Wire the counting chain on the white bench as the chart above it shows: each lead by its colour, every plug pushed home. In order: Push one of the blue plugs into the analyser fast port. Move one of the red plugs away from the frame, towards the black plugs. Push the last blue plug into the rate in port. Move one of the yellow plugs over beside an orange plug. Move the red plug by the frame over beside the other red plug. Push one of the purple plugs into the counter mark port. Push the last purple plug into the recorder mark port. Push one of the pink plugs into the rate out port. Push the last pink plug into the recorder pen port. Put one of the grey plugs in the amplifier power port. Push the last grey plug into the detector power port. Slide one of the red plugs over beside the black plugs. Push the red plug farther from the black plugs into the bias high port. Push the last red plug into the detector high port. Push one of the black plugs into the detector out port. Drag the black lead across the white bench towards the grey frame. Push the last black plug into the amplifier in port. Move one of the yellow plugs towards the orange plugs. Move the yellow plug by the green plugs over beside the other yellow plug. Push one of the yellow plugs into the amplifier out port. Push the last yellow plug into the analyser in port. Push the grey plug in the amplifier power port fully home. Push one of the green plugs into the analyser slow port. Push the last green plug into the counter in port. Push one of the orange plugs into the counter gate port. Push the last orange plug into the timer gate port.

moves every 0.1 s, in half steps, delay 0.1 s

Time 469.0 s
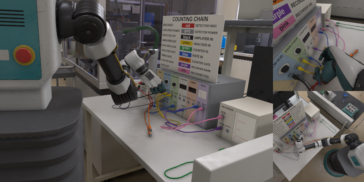C515 R533579552539577550560520423013t517527607i517567608m506543574r490540566l479539559e489559473

R433498484474474453500
R437500485475476457500
R449504488480480466500
R462506492485484477500
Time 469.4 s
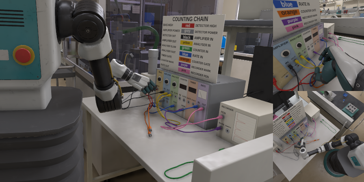C515 R521579549553572545574487434013t517527607i517567608m506543574r490540566l479539559e475566468

R476504495492490486500
hold
hold
hold
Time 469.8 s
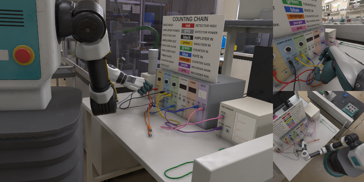C515 R517580549557569545576477439013t517527607i517567608m506543574r490540566l479539559e470568465

hold
hold
R499498498
R501498498
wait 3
Rt500499501i499501502
Rt501494508i498509510
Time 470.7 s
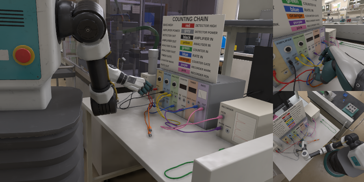C515 R517580549556569545576477439013t517527607i517567608m506543574r490540566l479539559e471568465

Rt502480516i497523516
Rt499468515i499530513
Rt499471508i500524505
Rt498480501
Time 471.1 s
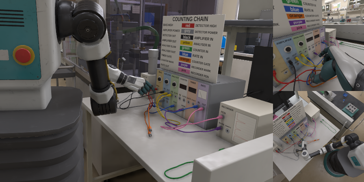C515 R517580549556569545576477439053t517501624i514596625m506543574r490540566l479539559e471568465

Rt498492499i500507499
Rt498496499
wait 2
B502501499
B506504495
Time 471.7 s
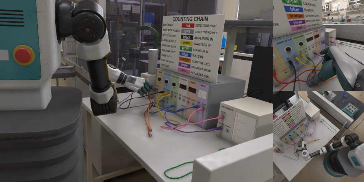C515 R517580549556569545576477439071t515488623i515605624m506543574r490540566l479539559e471568465

B512508489
B519511482
B526515477
B532519472
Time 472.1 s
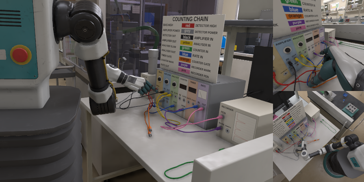C515 R518580549558569543574478437071t515488623i515604624m506543574r490540566l479539559e468568468

B538522467
B543524463
B545525461
B548526459
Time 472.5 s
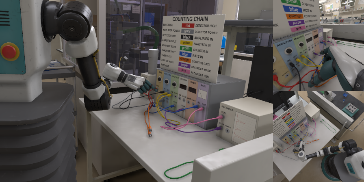C515 R519580554562569538568478430071t515488623i515604624m506543574r490540566l479539559e462568477

B550528457
B550528456
B550528456
R498496499 B549527458
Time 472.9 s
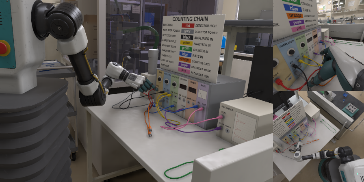C515 R521580559566569529558478422071t515488623i515604624m506543574r490540566l479539559e455568490

B546526460
B543524462
B539522466
B533519471
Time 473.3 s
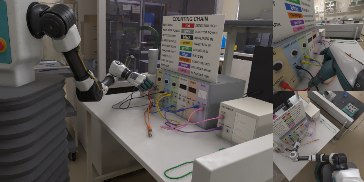C515 R524580564569569521548477415071t515488623i515604624m506543574r490540566l479539559e450568503

B527516476
B521512481
B515508487
B508505493
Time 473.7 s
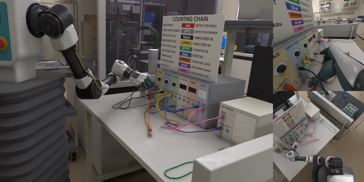C515 R526580567570569515542477412071t515488623i515604624m506543574r490540566l479539559e448568512

hold
hold
hold
hold
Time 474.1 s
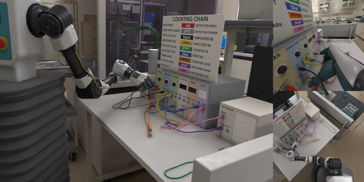C515 R527580567571569515541478412071t515488623i515604624m506543574r490540566l479539559e447568513

hold
hold
hold
hold
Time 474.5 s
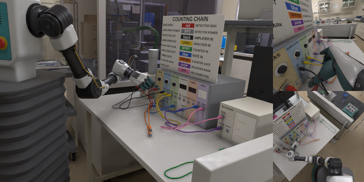C515 R527580567571569515541477412071t515488623i515604624m506543574r490540566l479539559e447568513

R496492501499498498500t500505501i500494501
R493488506497494497500t500512501i500488501
R488482510494492495500t500514501i500488501
R486480510494490493500t500513500i500492499
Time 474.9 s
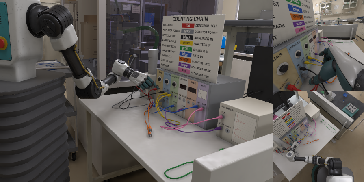C515 R526579568571569516543476413057t515496624i515594626m506543574r490540566l479539559e447568513

R488482510494492493500t500512500i500491499
R492484507494494495500t500513500i500490500
R495488504497496497500t500513500i500488500
Rt500511500i500488500
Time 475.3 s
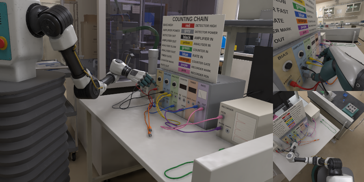C515 R524576570572567517546470416036t515512624i515582625m506543574r490540566l479539559e445569513

Rt500509500i500488500
Rt500508500i500495500
Rt500507500i500495500
Rt500503500i500496500
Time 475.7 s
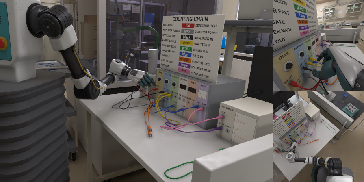C515 R524576570573566517547470417019t515523624i515571626m506543574r490540566l479539559e445569513

Rt500499500i500498500
Rt501507498i501491498m500501499r500500499l500500499
R502510499t500502499i500496499m500501500r500501500l500500501
R506534500t501508498i501491498m500500499r500500499l500500499
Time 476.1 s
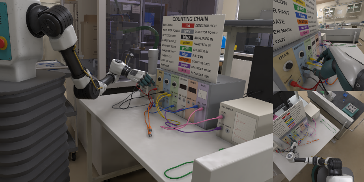C515 R524576570573566517547470417011t515528624i516565625m506543573r490540565l479539559e445569513

R511552501t501512497i502488497m500500497r500500497l500500497
R513558502t501514497i502487496r500500497l501500497
R513552502t499494502i498508502m500500502r500500502l500500502
R514546504m500500502r500500502l500500502
